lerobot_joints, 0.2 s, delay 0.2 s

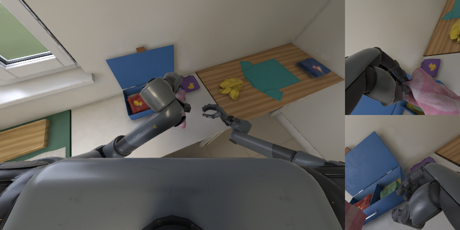R joints 1 62 -55 93 27 31 93, 457 -202 150, 8 95 -30, 100 -9 0, 26, tips 17 26 123, 25 68 125, 6 68 125, -14 68 121. L joints 14 14 -53 134 -16 -93 34, 439 -10 372, 26 1 -97, -91 34 -24, 0, tips 18 -44 122, 24 -58 123, 6 -52 126, -13 -51 121. Torso joints 825. Base. Head 0 63. Camera 113 0 779, 45 0 -89, 0 -100 0
{"right_j1.pos": 1.0, "right_j2.pos": 61.6, "right_j3.pos": -55.2, "right_j4.pos": 92.8, "right_j5.pos": 26.7, "right_j6.pos": 30.6, "right_j7.pos": 92.9, "right_grip.pos": 27, "right_thumb_x.pos": 16.7, "right_thumb_y.pos": 25.6, "right_thumb_z.pos": 123.3, "right_index_x.pos": 25.5, "right_index_y.pos": 68.4, "right_index_z.pos": 124.9, "right_middle_x.pos": 5.6, "right_middle_y.pos": 68.1, "right_middle_z.pos": 124.5, "right_ring_x.pos": -14.5, "right_ring_y.pos": 68.0, "right_ring_z.pos": 120.6, "left_j1.pos": 13.9, "left_j2.pos": 14.2, "left_j3.pos": -52.5, "left_j4.pos": 134.4, "left_j5.pos": -15.9, "left_j6.pos": -93.2, "left_j7.pos": 34.0, "left_grip.pos": 0, "left_thumb_x.pos": 17.7, "left_thumb_y.pos": -43.6, "left_thumb_z.pos": 121.5, "left_index_x.pos": 24.5, "left_index_y.pos": -57.6, "left_index_z.pos": 123.1, "left_middle_x.pos": 5.6, "left_middle_y.pos": -52.4, "left_middle_z.pos": 126.0, "left_ring_x.pos": -12.9, "left_ring_y.pos": -50.7, "left_ring_z.pos": 121.3, "t1.pos": 824.8, "forward.pos": 0.0, "left.pos": 0.0, "turn_left.pos": 0.0, "pan.pos": -0.1, "tilt.pos": 63.0}

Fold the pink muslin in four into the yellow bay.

{"right_j1.pos": 1.0, "right_j2.pos": 61.6, "right_j3.pos": -55.2, "right_j4.pos": 92.8, "right_j5.pos": 26.7, "right_j6.pos": 30.6, "right_j7.pos": 92.9, "right_grip.pos": 27, "right_thumb_x.pos": 16.6, "right_thumb_y.pos": 25.8, "right_thumb_z.pos": 123.2, "right_index_x.pos": 25.0, "right_index_y.pos": 68.4, "right_index_z.pos": 124.9, "right_middle_x.pos": 5.6, "right_middle_y.pos": 68.8, "right_middle_z.pos": 124.1, "right_ring_x.pos": -14.6, "right_ring_y.pos": 68.0, "right_ring_z.pos": 120.6, "left_j1.pos": 13.9, "left_j2.pos": 14.2, "left_j3.pos": -52.5, "left_j4.pos": 134.4, "left_j5.pos": -16.0, "left_j6.pos": -93.2, "left_j7.pos": 34.0, "left_grip.pos": 0, "left_thumb_x.pos": 20.6, "left_thumb_y.pos": -67.5, "left_thumb_z.pos": 109.4, "left_index_x.pos": 23.5, "left_index_y.pos": -46.1, "left_index_z.pos": 118.9, "left_middle_x.pos": 5.6, "left_middle_y.pos": -40.5, "left_middle_z.pos": 119.3, "left_ring_x.pos": -13.0, "left_ring_y.pos": -50.7, "left_ring_z.pos": 121.3, "t1.pos": 824.8, "forward.pos": 0.0, "left.pos": 0.0, "turn_left.pos": 0.0, "pan.pos": -0.1, "tilt.pos": 63.0}
